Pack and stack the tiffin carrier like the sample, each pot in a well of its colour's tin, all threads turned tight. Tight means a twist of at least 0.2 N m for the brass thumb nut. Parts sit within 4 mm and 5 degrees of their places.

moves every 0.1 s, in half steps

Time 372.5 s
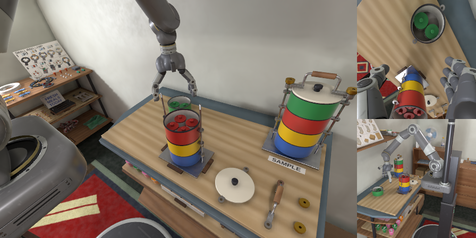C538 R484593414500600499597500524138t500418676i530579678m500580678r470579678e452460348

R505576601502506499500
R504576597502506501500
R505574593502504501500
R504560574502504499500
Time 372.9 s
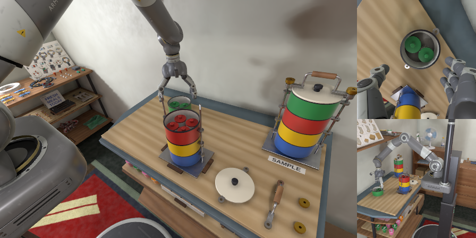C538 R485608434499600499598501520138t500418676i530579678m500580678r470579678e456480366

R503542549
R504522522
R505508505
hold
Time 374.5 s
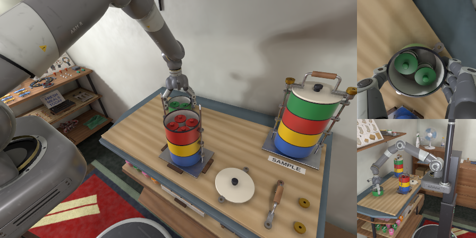C538 R486627443500600500598500518125t500424676i530567679m500573678r470567679e458495374

Rt500523501i500489500m500482501r500490500
Rt500521501
Rm500481501
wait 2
R500488494500498500500
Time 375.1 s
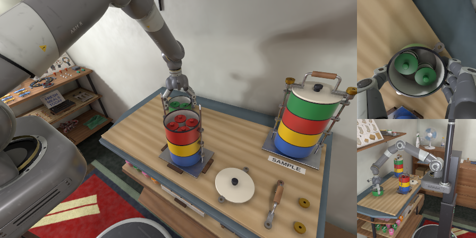C538 R486628443500600500598500519123t500426676i530566679m500573678r470566679e458495374

R496470486500496500500
R490440468499490502500e502436461
R483416450499482502500
R480402436500478500500
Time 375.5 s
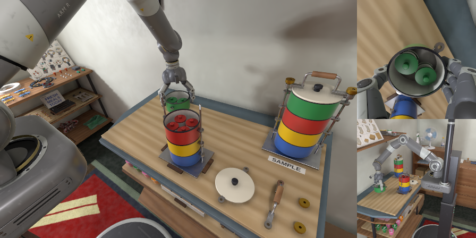C538 R483613435500600501596500529123t500426676i530566679m500573678r470566679e457482367

R478398431500476500500
R478398430498474501500
R479400428498472501500
R481400426498472501500
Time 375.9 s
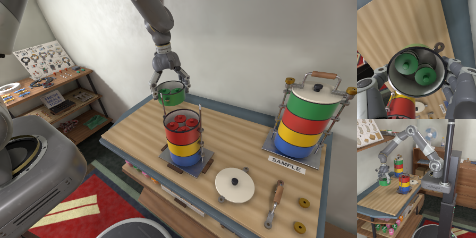C538 R478590419501600501588499547123t500426676i530566679m500573678r470566679e451461350

R481398426498470501500
R482398429498470501500
R485398427498468501500
R491398427498464501500
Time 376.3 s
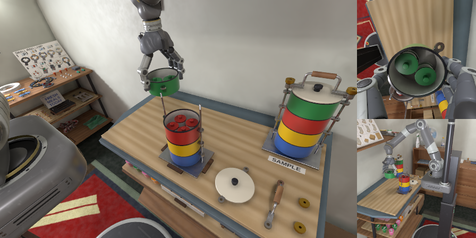C538 R475570405501600501576499565123t500426676i530566679m500573678r470566679e441446330

R499402429498458501500
R516412436498452501500
R533426441498448501500
R553452442498444501500
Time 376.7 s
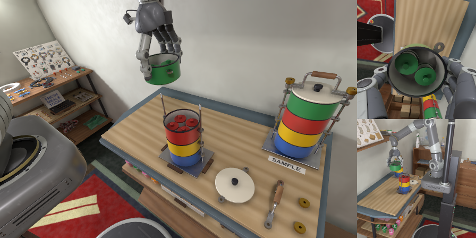C538 R479549388500600501543499590123t500426676i530566679m500573678r470566679e429439316

R567480438499442502500
R565506425500448500500
R552526417498456499500
R529550425498470499500
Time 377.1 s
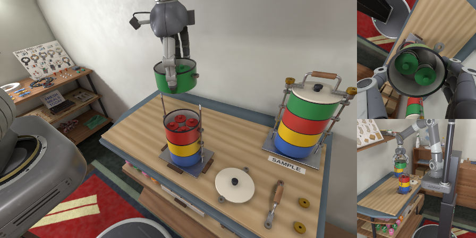C538 R492552371500600501507499600123t500426676i530566679m500573678r470566679e429438311

R512570443500484500500
R499570465500492500500
R493556479
R494530490499502498500
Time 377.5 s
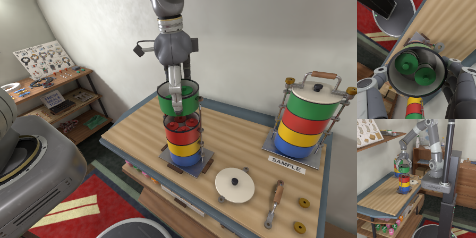C538 R492565364499600501501499600123t500426676i530566679m500573678r470566679e433439311

hold
R500500500
hold
R500502500
R500506500
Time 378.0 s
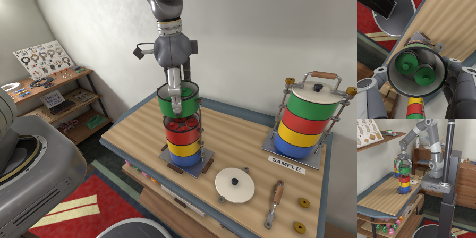C538 R491567364500600500502500600123t500426676i530566679m500573678r470566679e433439311

R502510499
R502510499
R501510498502500501500
R498510499
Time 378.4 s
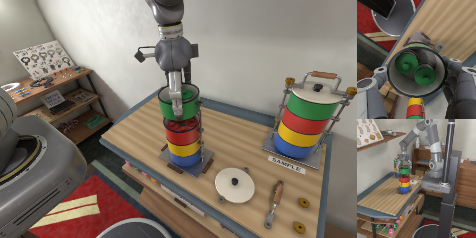C538 R492569364500600501502499600123t500426676i530566679m500573678r470566679e434439312

R500510500
R500508500
hold
hold
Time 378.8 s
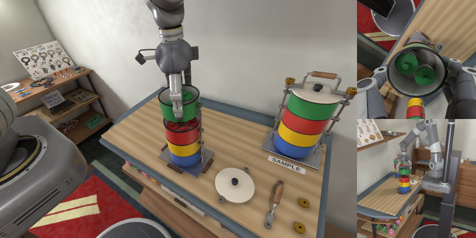C538 R492570364500600501502499600123t500426676i530566679m500573678r470566679e435439312

hold
R500522500
R500544500e528510504
R500544500
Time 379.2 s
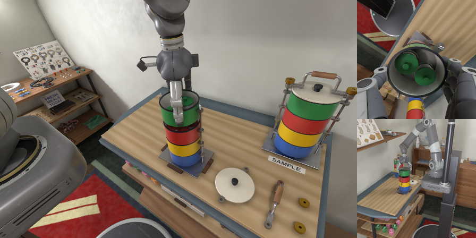C538 R492576364500600501502499600123t500426676i530566679m500573678r470566679e439441313

R500530500
R498520501
R498516499
R502510501
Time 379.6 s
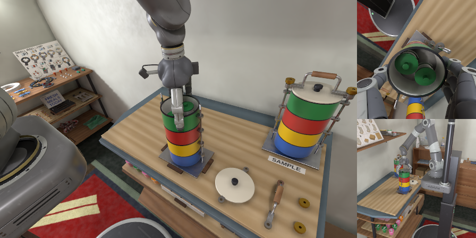C538 R492581364500600501502499600123t500426676i530566679m500573678r470566679e443442314

hold
hold
R498504499t500517502i500494501m500482502r500494501
Rt500511503i500500501m500487503r500499501
Rt500497503i500516499m500499503r500519499
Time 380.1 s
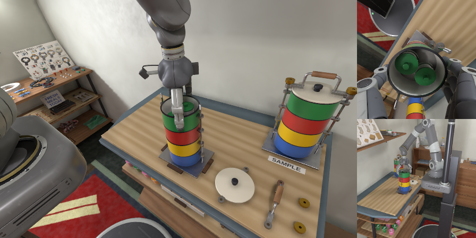C538 R492581364500600501502499600124t500426676i530568679m500574678r470568679e443442314

Rt500491503i500536493m500510502r500539491
R500504500t500480498i500551481m500515500r500547484
Rt500486498i500535485r500539481
Ri500518489m500508498r500522486
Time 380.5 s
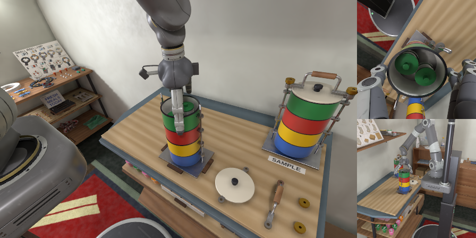C538 R492581364500600501502499600152t500411677i530614666m500588679r470614666e443442314

Rt500496499i500511491m500503499r500511491
hold
R500496500r500504496
R500472500
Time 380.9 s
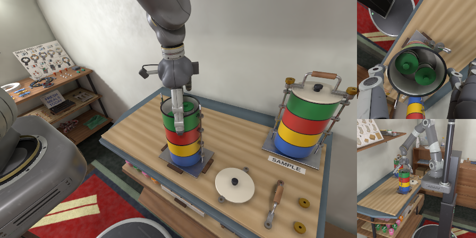C538 R492579364500600501502499600152t500407676i530624657m500590678r470621660e442442314

R503446497t500505500m500495500r500504497
R523440486500502500500t500512500m500488500
R549448474498504499500t500512500m500488500
R578472459498504501500t500511500m500489500
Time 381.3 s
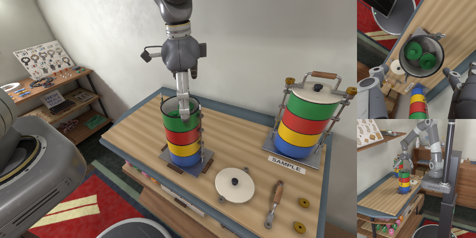C538 R499567360501600501504499600137t500418676i530624657m500578678r470624657e436440310

R596498448499504502500t500508500m500489500
R600528447t500507500m500488500
R597554450498498499500t500506500m500489500
R581578454499494498500t500507499m500489500
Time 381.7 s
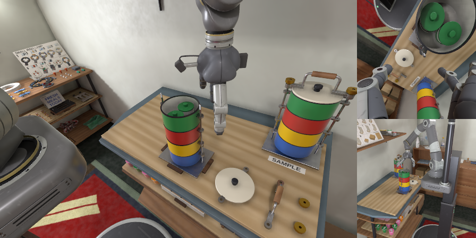C538 R520574348499600500504500600115t500426677i530624657m500565678r470625657e450445309

R562594455501492498500t500507499m500488500
R544604454501490498500t500508499m500488500
R529612454501488498500t500508500m500488500
R521616456499486498500t500509500m500488496
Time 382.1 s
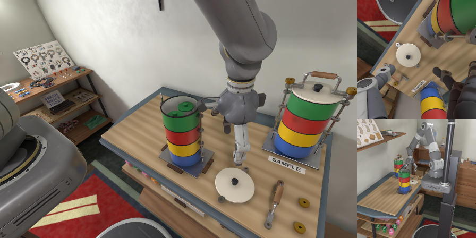C538 R529594338499600500497500600096t500434676i530624657m500553678r470625657e468455308

R516616459499486498500t500509500m500488491
R512616466501488498500t500510500m500488485
R508614471501490498500t500510500m500488486
R503594480t500510500m500489491
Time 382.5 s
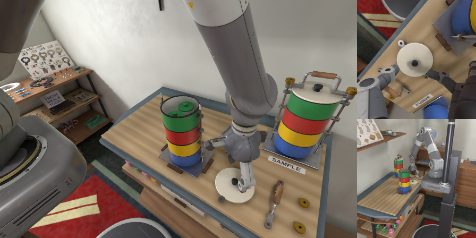C538 R532620330499600500488500599069t500444676i530624657m500536664r470625657e483470307

R500566492501496496500t500511496m500489496
R498534499t500512490m500491499
Rt500512485m500494499
Rt500512485
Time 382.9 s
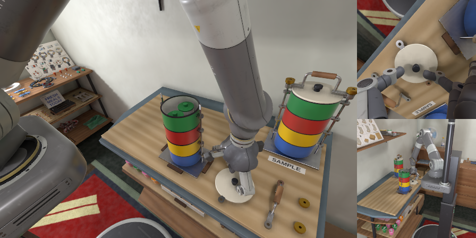C538 R532629329500600500486500599043t500458668i530624657m500525660r470625657e487475308

Rt500510490
Rt500508495
Rt500506499
R500510500t500505501
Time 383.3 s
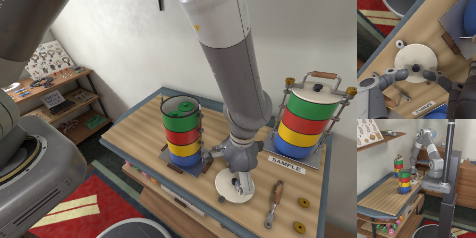C538 R532629329500600500486500599031t500470657i530624657m500524660r470625657e487475308

R500518500t500499501m500499500
R502524501t500499500i500497502m500496499r500497502
R502528501t500503500i500501500m500497500r500500499
R498532499t500512500m500495500r500501499
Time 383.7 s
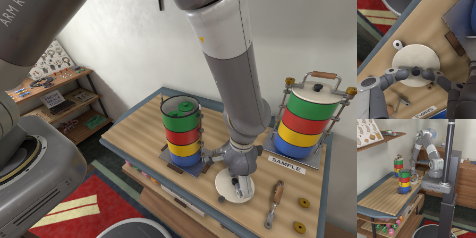C538 R532633329500600500486500599028t500470658i530623658m500522660r470623658e489478309

R498532499m500496500
R500522500500498500500t500505500m500495500
Rt500498500m500498500r500499501
Rt500500498i500495504m500493497r500495504
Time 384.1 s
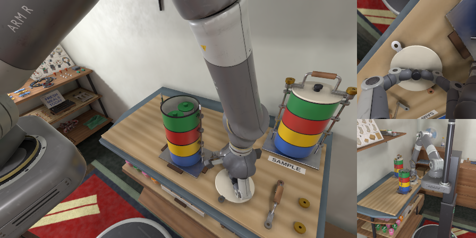C538 R532637329500600500485500599018t500477657i530625657m500519660r470625657e491481310

Rt500504497i500493506m500489495r500493506
Rt500506497i500493506m500488494r500493506
Rt500507497i500492506m500488495r500492506
Rt500507498i500492506r500492506
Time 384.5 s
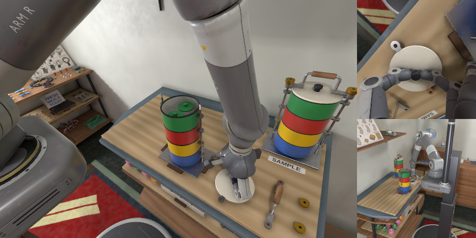C538 R532637329500600500485500599016t500478656i530616664m500517658r470616664e491481310

Ri500492506r500492506
Ri500492505r500492505
R501498498i500492505r500492505
R501484498500502500500i500492505r500492505
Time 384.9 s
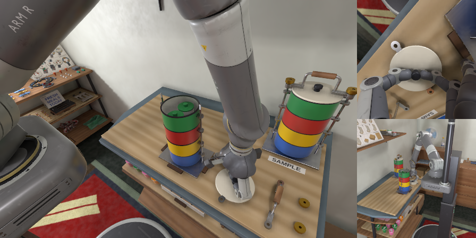C538 R532636329500600500486500599016t500478657i530609668m500517659r470606670e491481309

R496454499500508500500t500507497i500492505r500492505
R491418502500516500500i500492505r500492504
R485394502500524500500t500506498i500492504m500490496r500494503
R483384501499530502500t500507497i500493504m500489495r500496502
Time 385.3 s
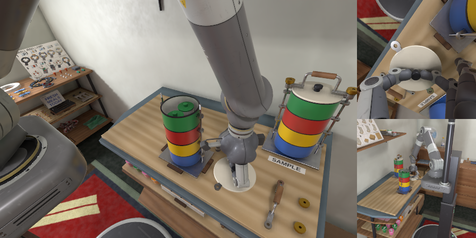C538 R530617329501600500501500600016t500478657i530600674m500517660r470598675e482468308

R481380503499536502500i500495502m500488494r500496502
R478380506499538502500t500508497i500496502m500486494r500497501
R475380508499540502500
R473380509499540502500
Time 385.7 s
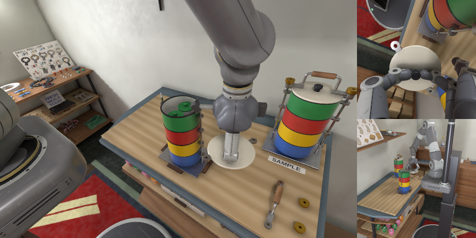C538 R525589330501600500530499595016t500478657i530595676m500517660r470594676e463452307

R467384514499540502500
R461388520499540502500
R452398532499540502500
R444414545499538502500
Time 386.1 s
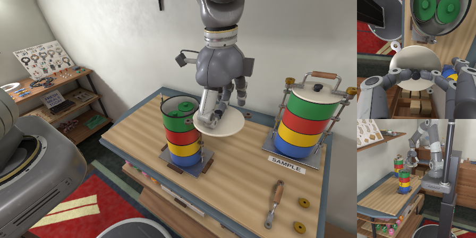C538 R517568335501600501554499584016t500478657i530595676m500517660r470594676e442441307

R436438559499540502500
R425464577499548502500
R422492586499554504500
R430518586499558502500
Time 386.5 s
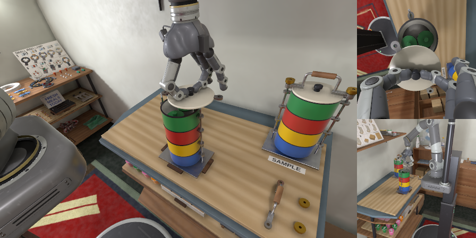C538 R501558351501600500581500559016t500478657i530595676m500517660r470594676e429438308

R446534576499552502500
R461536558500538500500
R478528535502524501500
R490514514
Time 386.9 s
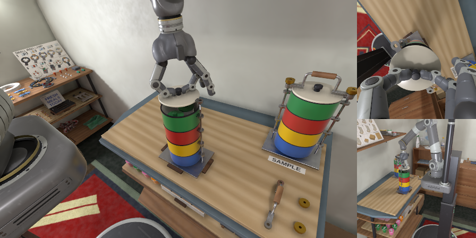C538 R492566365500600499595500531016t500478657i530595676m500517660r470594676e431439313

hold
hold
hold
R501506498503500497500
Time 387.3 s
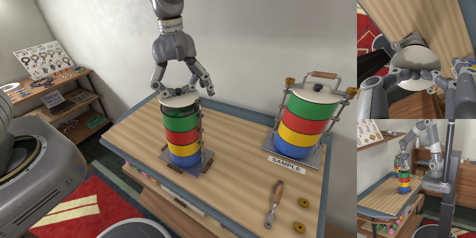C538 R492566365500600500595500531016t500478657i530595676m500517660r470594676e432439313

R501510498505500495500
R501510498503500497500m500486492
R500510500
R500512500
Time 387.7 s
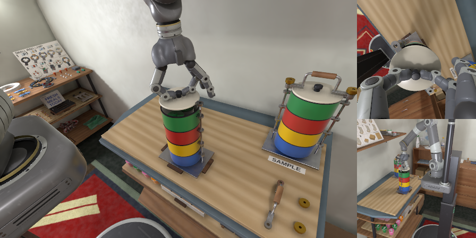C538 R492568364502600502595497531016t500478657i530595676m500517660r470594676e431439313

R500510500
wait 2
R500502500
hold
R500504500
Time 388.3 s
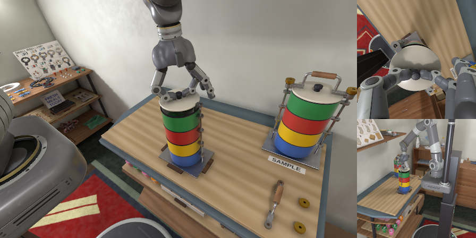C538 R492569364502600502595497531016t500478657i530595676m500517660r470594676e432439313

R500510500
R500518500501500502500
R500520500
R500518500
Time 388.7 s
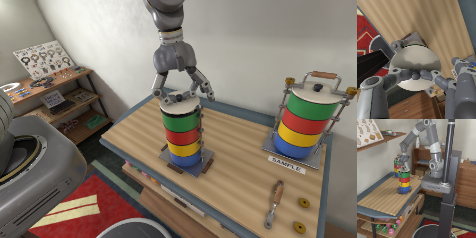C538 R492572364501600503595498531016t500478657i530595676m500517660r470594676e434440314

R500516500
R500514500
R500510500
hold
